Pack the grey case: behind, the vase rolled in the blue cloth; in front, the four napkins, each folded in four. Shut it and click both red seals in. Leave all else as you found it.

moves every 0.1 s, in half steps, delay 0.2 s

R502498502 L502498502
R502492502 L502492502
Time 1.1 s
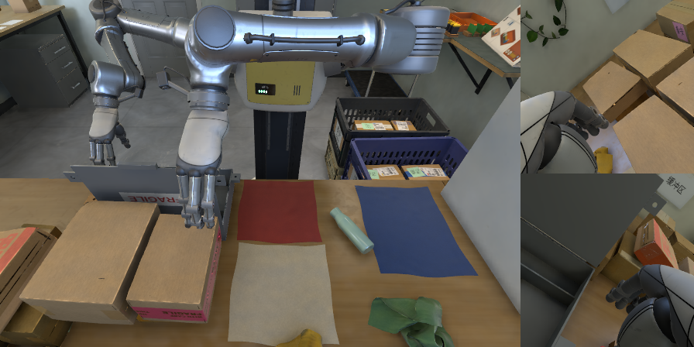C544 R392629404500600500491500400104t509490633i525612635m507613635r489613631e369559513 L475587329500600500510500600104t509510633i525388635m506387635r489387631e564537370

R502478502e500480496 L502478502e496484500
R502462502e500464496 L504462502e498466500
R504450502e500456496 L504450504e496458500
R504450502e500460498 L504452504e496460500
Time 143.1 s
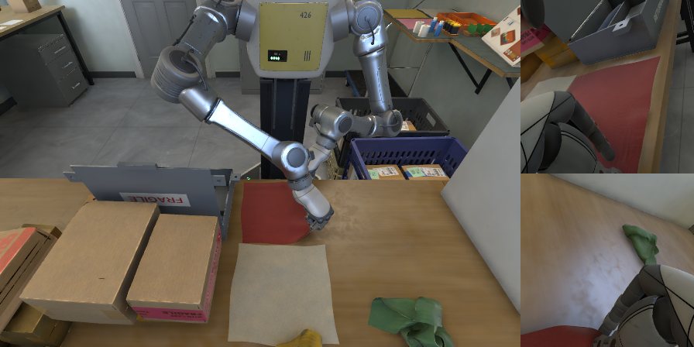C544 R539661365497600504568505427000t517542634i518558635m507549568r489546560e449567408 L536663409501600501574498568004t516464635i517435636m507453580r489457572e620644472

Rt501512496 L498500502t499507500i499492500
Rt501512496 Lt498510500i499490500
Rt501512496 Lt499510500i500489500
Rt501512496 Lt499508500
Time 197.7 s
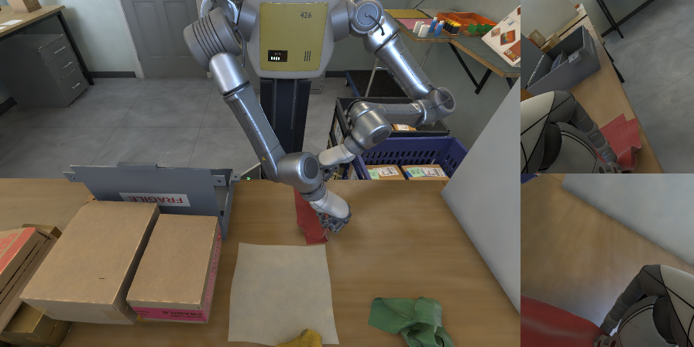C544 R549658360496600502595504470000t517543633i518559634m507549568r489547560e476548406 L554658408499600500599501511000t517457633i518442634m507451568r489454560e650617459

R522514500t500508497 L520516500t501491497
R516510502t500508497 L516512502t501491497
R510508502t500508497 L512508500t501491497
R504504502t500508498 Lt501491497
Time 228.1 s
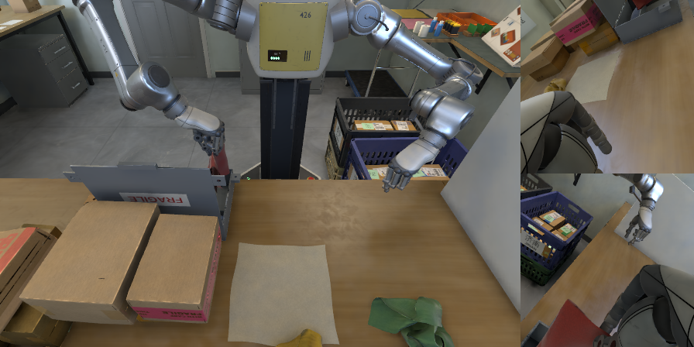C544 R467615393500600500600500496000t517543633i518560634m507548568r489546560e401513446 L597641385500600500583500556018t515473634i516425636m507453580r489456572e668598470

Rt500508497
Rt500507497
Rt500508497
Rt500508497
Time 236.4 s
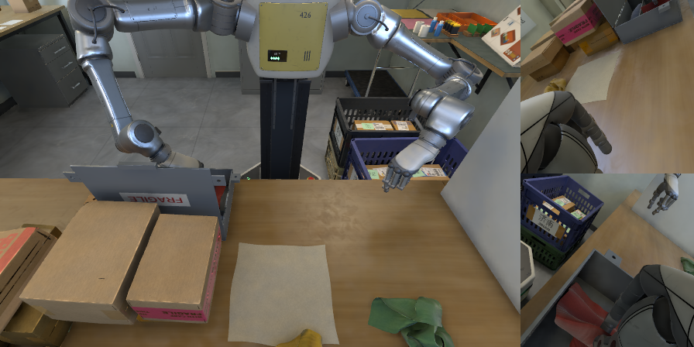C544 R448650394500600500600500496000t517543633i518560634m507548568r489546560e389543448 L597641385500600500583500556018t515473634i516425636m507453580r489456572e668598470

R528438502t500508497
R528432502t500508497e504472504
R528428502t500508497e504468506
R526424502t500508497
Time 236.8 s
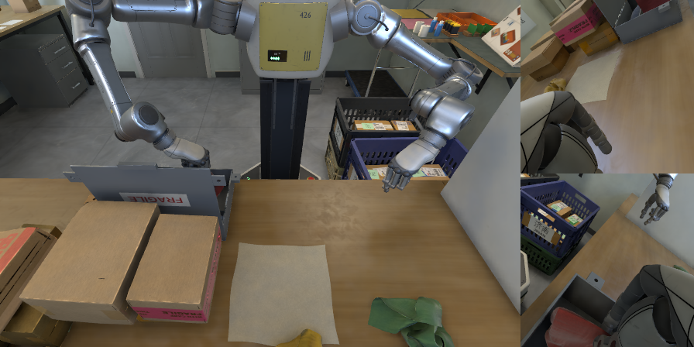C544 R455636394500600500600500496000t517543633i518560634m507548568r489546560e390535449 L597641385500600500583500556018t515473634i516425636m507453580r489456572e668598470

R530426502t500508498
R532436502t500508498e506478502
R536448500t500508497e506490496
R542464500t500508497e516486484
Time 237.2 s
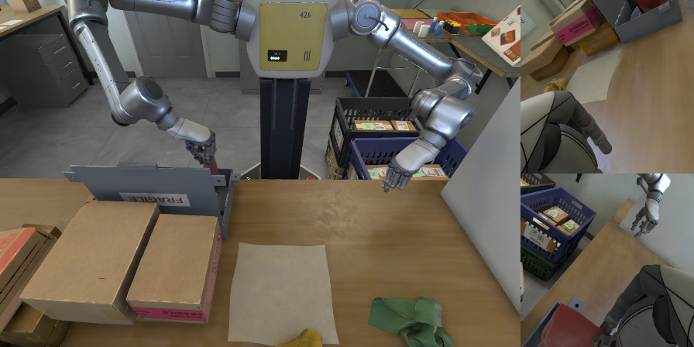C544 R461621394500600500600500496000t517544633i518560634m507548568r489546560e391528451 L597641385500600500583500556018t515473634i516425636m507453580r489456572e668598470

R550480500t500507497
R562490500t500508497
R572492500t500508497
R574494500t500508497
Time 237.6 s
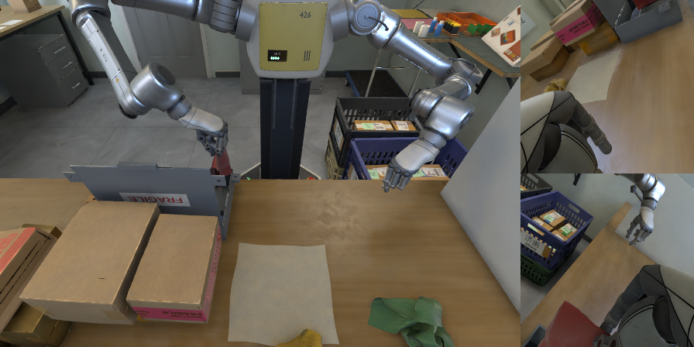C544 R472616394500600500600500496000t517544633i518560634m507548568r489546560e395525446 L597641385500600500583500556018t515473634i516425636m507453580r489456572e668598470

R570496500t500508497
R558502500t500508497
R546512500t500508497
R534526502t500508497
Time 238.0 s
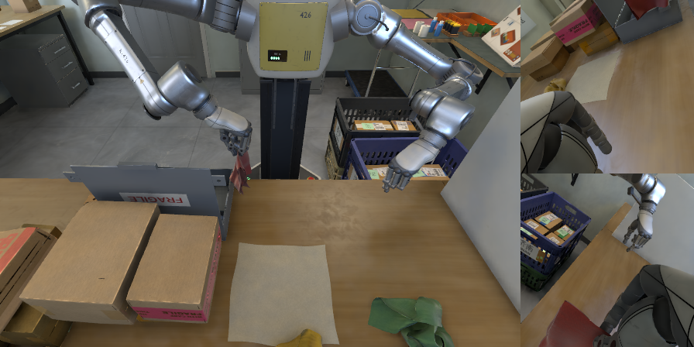C544 R487616393499600500600501496000t517544633i518560634m507548568r489546560e403523437 L597641385500600500583500556018t515473634i516425636m507453580r489456572e668598470

R526536502t500508497
R514538502t500508497
R502536502t500508497
R490532502t500508497
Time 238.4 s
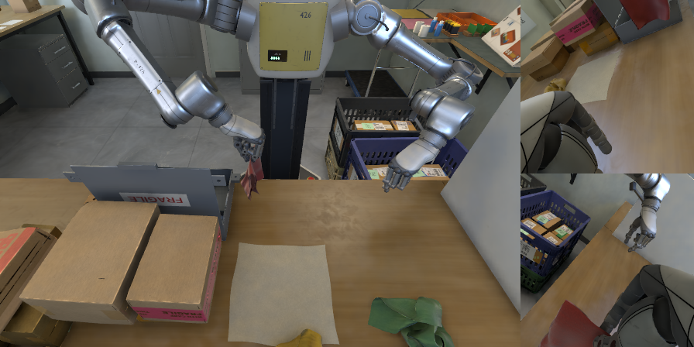C544 R493623393500600500600500496000t517544633i518560634m507548568r489546560e408527432 L597641385500600500583500556018t515473634i516425636m507453580r489456572e668598470

R482528504t500508497
R476520504t500508497
R472514504t500508497
R464510504t500508497
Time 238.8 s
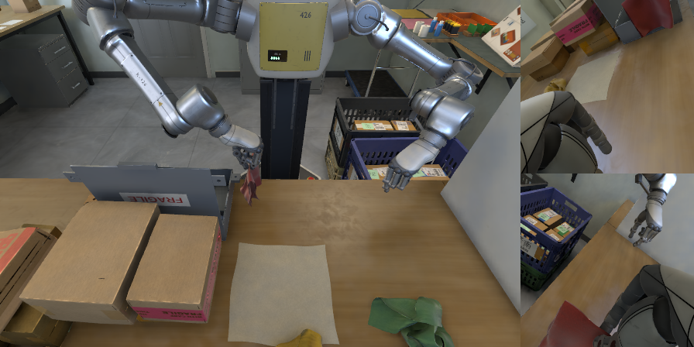C544 R490629393500600500600500496000t517543633i518560634m507548568r489546560e406532432 L597641385500600500583500556018t515473634i516425636m507453580r489456572e668598470

R458510504t500508497
R454508502t500508497
R454508502t500508497
R458510504t500508498
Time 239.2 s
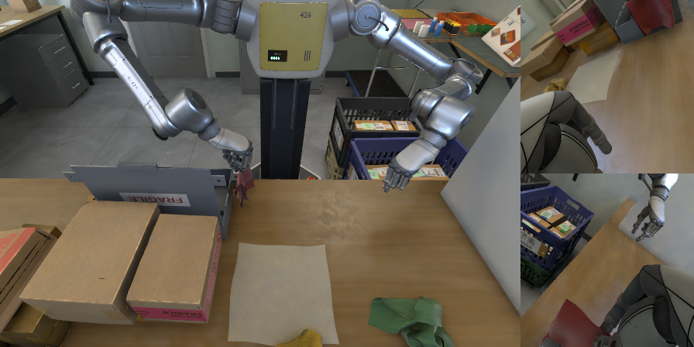C544 R481632393500600500600500495000t517543633i518560634m507548568r489546560e400534436 L597641385500600500583500556018t515473634i516425636m507453580r489456572e668598470

R464512502t500508498
R466514502t500508497
R466514502t500508497
R470514502t500507497
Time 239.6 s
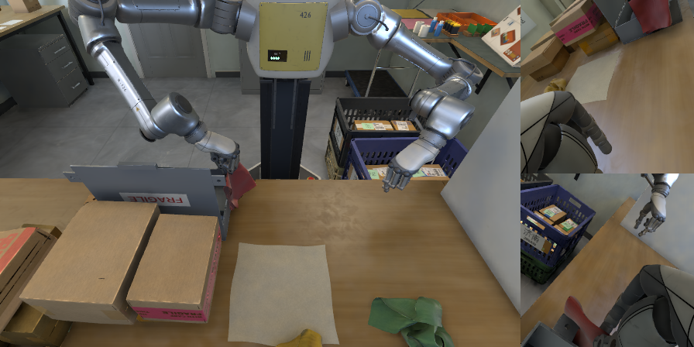C544 R473635393500600500600500496000t517544633i518560634m507548568r489546560e396537440 L597641385500600500583500556018t515473634i516425636m507453580r489456572e668598470

R476514502t500508497
R482510504t500508497
R488506502t500508497
R492502502t500508497
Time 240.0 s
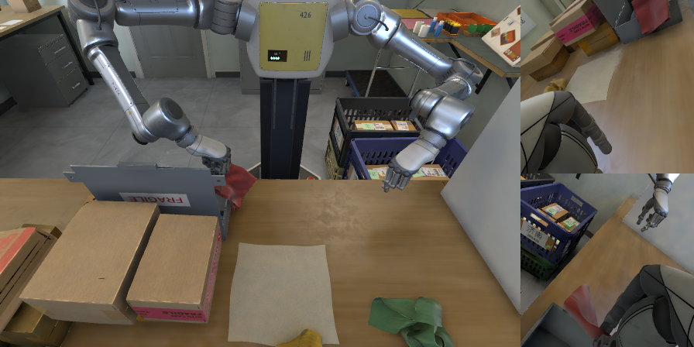C544 R468638394500600500600500496000t517544633i518560634m507548568r489546560e393539443 L597641385500600500583500556018t515473634i516425636m507453580r489456572e668598470

Rt500508497
R500500502t500508497
Rt500508497
Rt500508497
